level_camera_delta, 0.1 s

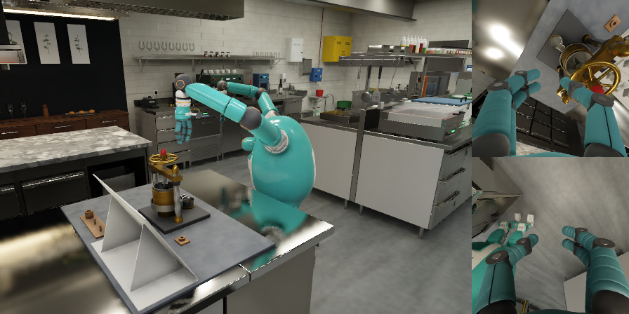R -90 401 2147, 1 100 1, -5 0 100, 37, tips 0 -28 145, 12 26 147, -12 27 147. L -226 322 1281, -8 100 5, -28 3 -96, 31, tips 0 25 145, 12 -24 146, -12 -23 146. Base. Camera 658, 0 30 95, 100 0 0

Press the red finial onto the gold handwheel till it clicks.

R500500500500500500501t500500500i500500500m500500500 L508502512500531499501t500499500i500500500m500499500 B500500500
